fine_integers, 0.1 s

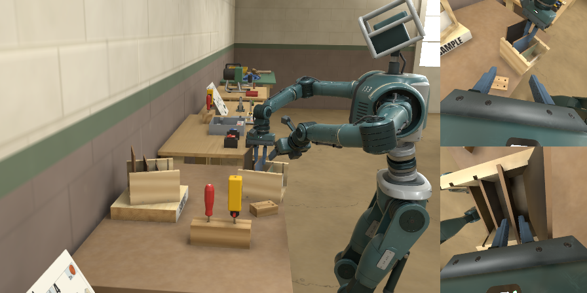R 504 -105 135, 0 7 -100, 99 -12 -1, 22. L 407 146 235, 42 -68 -60, -84 -54 2, 70. Base. Camera 339 1734 680, 17 -95 -25, -98 -18 1
50382,-10515,13470,-23101,-20566,-706,2213,40666,14554,23455,21710,-11794,10687,6991,0,0,0

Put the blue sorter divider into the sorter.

50436,-10547,13903,-23124,-20585,-717,2313,44295,16854,25514,23994,-10496,9932,6991,20,-25,-3
